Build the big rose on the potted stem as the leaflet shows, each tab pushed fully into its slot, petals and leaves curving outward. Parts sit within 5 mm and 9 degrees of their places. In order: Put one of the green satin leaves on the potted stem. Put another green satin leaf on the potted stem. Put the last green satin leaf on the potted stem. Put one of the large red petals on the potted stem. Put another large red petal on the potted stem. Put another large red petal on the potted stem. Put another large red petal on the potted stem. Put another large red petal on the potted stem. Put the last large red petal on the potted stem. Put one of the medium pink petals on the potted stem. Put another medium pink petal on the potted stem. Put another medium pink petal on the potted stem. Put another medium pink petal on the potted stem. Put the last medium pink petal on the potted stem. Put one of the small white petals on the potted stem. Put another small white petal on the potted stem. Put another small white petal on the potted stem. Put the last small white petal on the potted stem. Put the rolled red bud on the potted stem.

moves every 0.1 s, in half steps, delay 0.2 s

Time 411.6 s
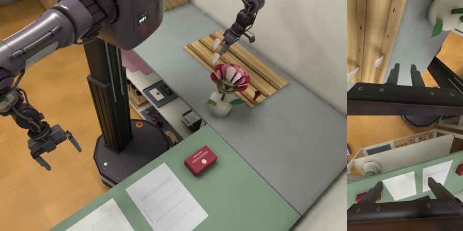C554 R420717352536591478582481554110e416592333 L584720517470595498438479424027e553613554

L515562578505540512500
L510554559504530509500
L505542535504518505500
L500524516502510501500
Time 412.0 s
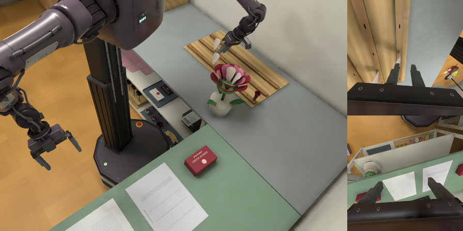C554 R420717353536591478582481554110e416592333 L588734535461591511420473446027e558626545

L499506506501504498500
hold
hold
hold
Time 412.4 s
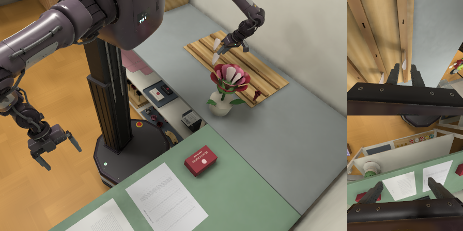C554 R420717353536591478582481554110e416592333 L588738538460591515417472451027e560630540

hold
L499500497
hold
hold
L497500501
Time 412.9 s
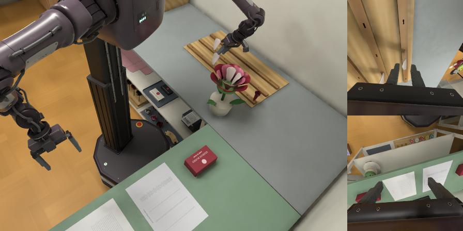C554 R420717353536591478582481554110e416592333 L588738538461591515417472451027e560630540

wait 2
L490518506
L482536508501498498500
L482536508
L484530507
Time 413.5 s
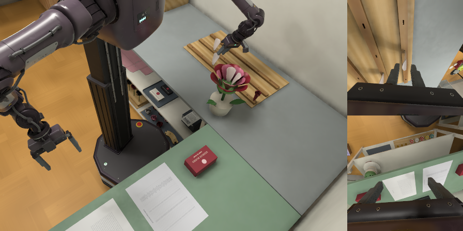C554 R420717353536591478582481554110e416592333 L587740538461591515417472451027e560631540

L488524505
L491516504
L495508501
L497502501
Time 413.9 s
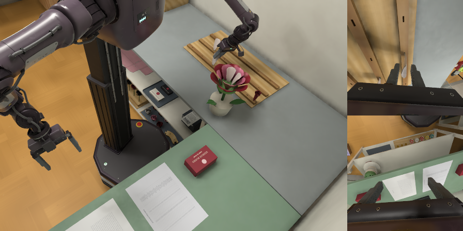C554 R420717353536591478582481554110e416592333 L584748540461591515418473450027e559634539

hold
L499498502498500499473
hold
hold
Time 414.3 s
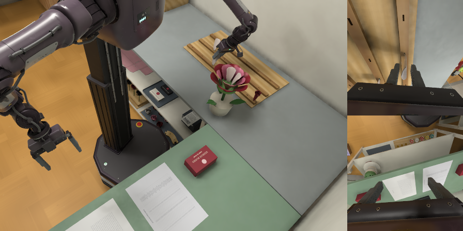C554 R420717353536591478582481554110e416592333 L584749540461591515418473450027e559635538

hold
hold
hold
hold
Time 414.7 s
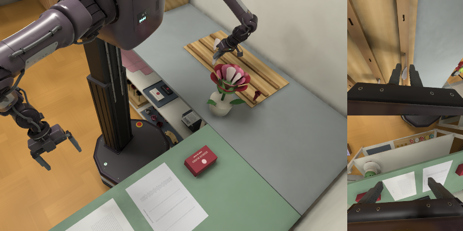C554 R420717353536591478582481554110e416592333 L584749540461591515418473450013e559635539

L500500504503500499500
L501500503
L500488504
L500476504
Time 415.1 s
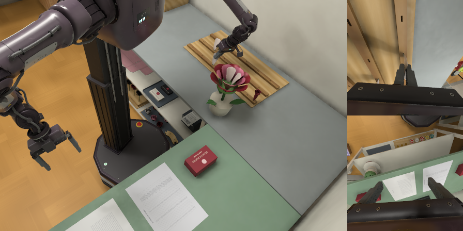C554 R420717352536591478582481554110e416592333 L584749540461591514418472450004e559635538

L498466503
L497464501
L497478501
hold
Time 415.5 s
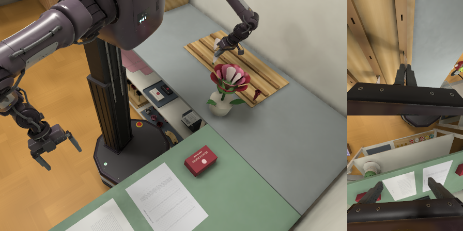C554 R420717353536591478582481554110e416592333 L584744540461591515417473450003e558631542

hold
L490470482500494500500
L477436464500484500500
L469418450501472498500
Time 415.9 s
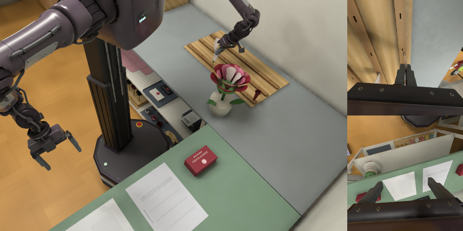C554 R420717353536591478582481554110e416592333 L584742540461591515418473450003e558630543

L464410435500462500500
L466408427502456501500
L469412422502450501500
L472414417502444501500
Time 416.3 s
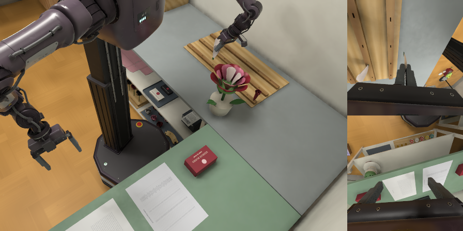C554 R420717353536591478582481554110e416592333 L578725529460591508429475435002e554619552

L476416414502440501500
L480420412502438501500
L482422411502434501500
L486430413503432499500
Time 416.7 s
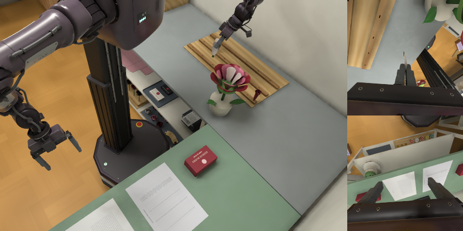C554 R420717353536591478582481554110e416592333 L572706511460592493461477411002e551607557

L489436415501432498500
L494444420500434500500
L499452423502434501500
L506462427503432499500
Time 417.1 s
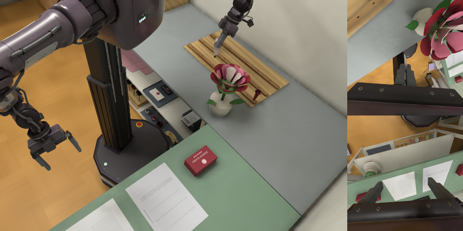C554 R420717353536591478582481554110e416592333 L569690492469592477509479403002e547598560

L507470432501432498500
L511480437501434498500
L515490439503434499500
L519508444503432499500
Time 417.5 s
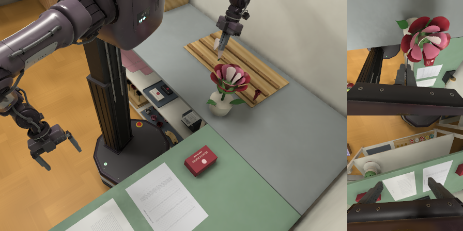C554 R420717352536591478582481554110e416592333 L569682475484593467556481419002e546596561

L527528451503434499500
L530558464503440499500e533562468
L532582477503450499500e527554469
L524580491501468498500e513544478
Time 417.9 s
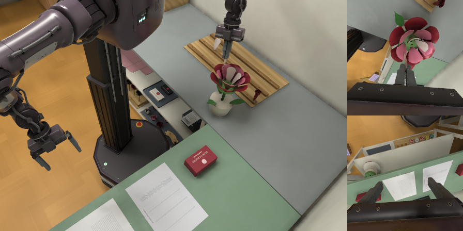C554 R420717352536591478582481554110e416592333 L574683462502594465588482457002e552607556

L512564503501486498500
L503536506
hold
hold
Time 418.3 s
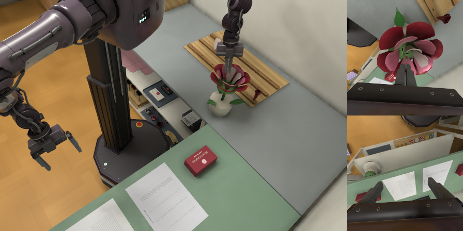C554 R420717352536591478582481554110e416592333 L579700459511594468596482481002e556617551

hold
hold
hold
L498498503
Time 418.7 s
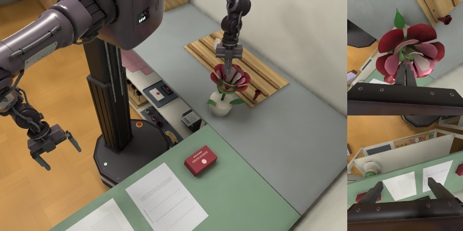C554 R420717352536591478582481554110e416592333 L579701459512594469596482481002e556617551

hold
hold
hold
L498504503497496501500
L498508503496494502500
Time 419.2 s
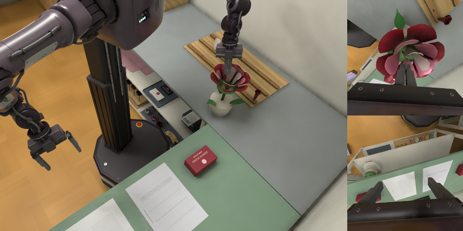C554 R420717352536591478582481554110e416592333 L579701459512594468596482481002e555617552

L498504503496496502500
L500502504
L499508502
L497516501
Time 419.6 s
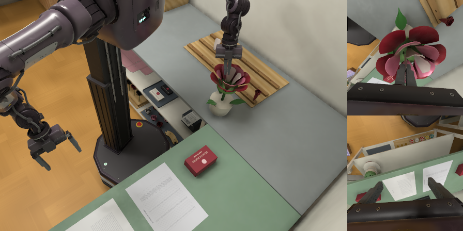C554 R420717352536591478582481554110e416592333 L579702459511594467597483484002e555616552

L499520502
L499522506
hold
hold
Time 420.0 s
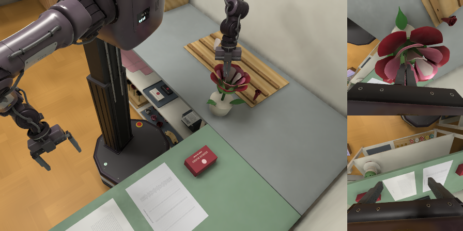C554 R420717352536591478582481554110e416592333 L579706459511593466597483484002e555617552

L500502504
L500500504503498499528
hold
L500500504
hold
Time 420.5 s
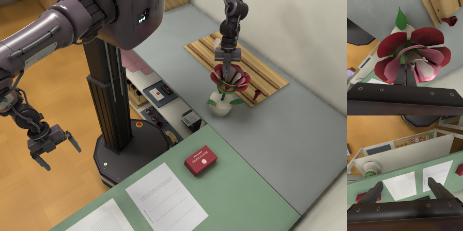C554 R420717352536591478582481554110e416592333 L579706459512593466597482484002e555618552

hold
hold
L497494501
L496480507
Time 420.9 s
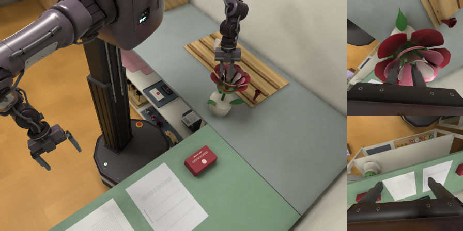C554 R420717353536591478582481554110e416592333 L579707459512594467597482485030e555618552

L494464515
L493456519
L495458525499500502493
L500472551503496506500
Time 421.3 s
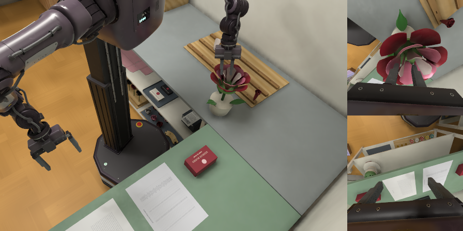C554 R420717352536591478582481554110e416592333 L578702461512594467597482485030e554615553

L507490583506490510500
L510510606506488513500
L511524615507486516500
L514530615509484517500
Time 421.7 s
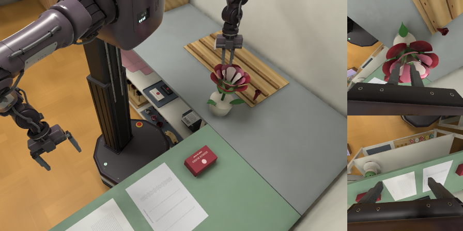C554 R420717352536591478582481554110e416592333 L579696472509595470598487488023e550604559

L514534615509486517500
L513538612507486516500
L512538611508484514500
L512540611508486514500
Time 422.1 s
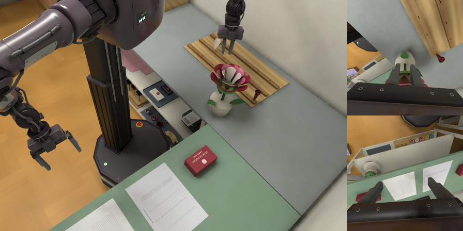C554 R420717353536591478582481554110e416592333 L583703497500597476600499498023e544593562

L512542611509486517500
L513542609509486517500
L513544609508486514500
L511546608510484515500
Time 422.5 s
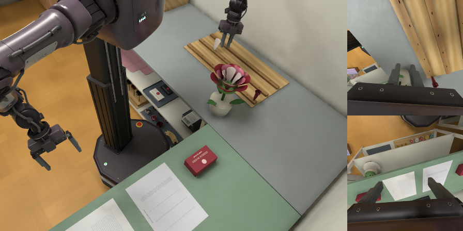C554 R420717353536591478582481554110e416592333 L586712522491598482599511510023e545593562

L510546606510486515500
L511546599509488512500
L510546594509488512500
L505538575506490510500e525568468
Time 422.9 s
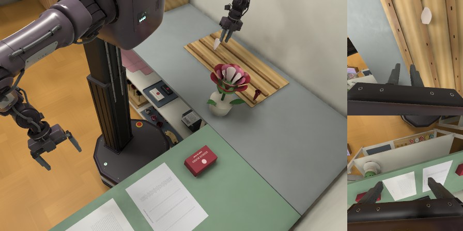C554 R420717353536591478582481554110e416592333 L589722546481597486595522522023e548603560

L503528550505492507500e525548466
L505520540506494506500e527542462
L500522535504494505500e530544457
L498524536504494505500e534554441
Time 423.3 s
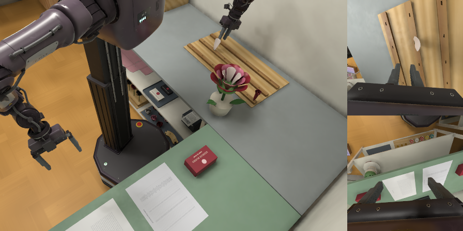C554 R420717353536591478582481554110e416592333 L591731562474596488591528531023e553618553

L496526535504496505500e535566423
L504524528503496502500e525560429
L510522527
L503518523503498502500
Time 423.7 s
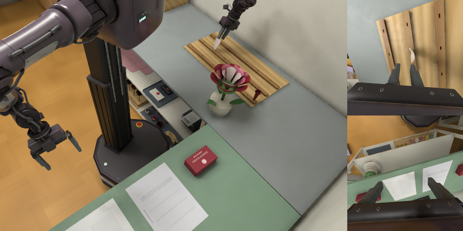C554 R420717353536591478582481554110e416592333 L591737570470595490588532535023e560630540

L495512513
hold
L496500502500500500500
hold
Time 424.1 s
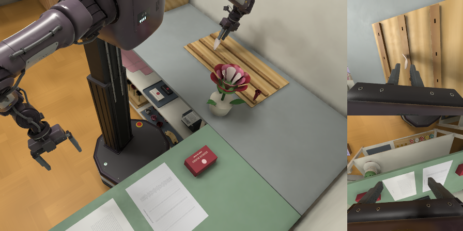C554 R420717353536591478582481554110e416592333 L593741574469595491587532537023e561637534

hold
hold
hold
L496498500
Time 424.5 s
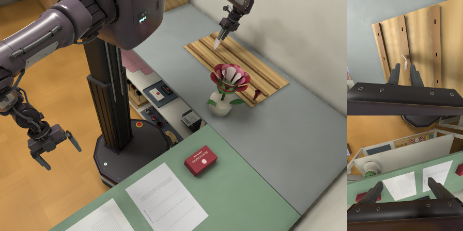C554 R420717353536591478582481554110e416592333 L593741574469595490587532537023e561637534

hold
L496498500
hold
hold
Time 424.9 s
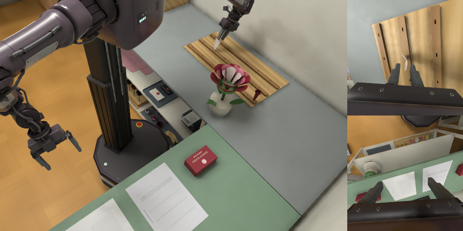C554 R420717353536591478582481554110e416592333 L592741574469595491587532537023e561637534

L498500499
L493512496e498498503
L489524491499500497500e495498509
L490526494e494508503
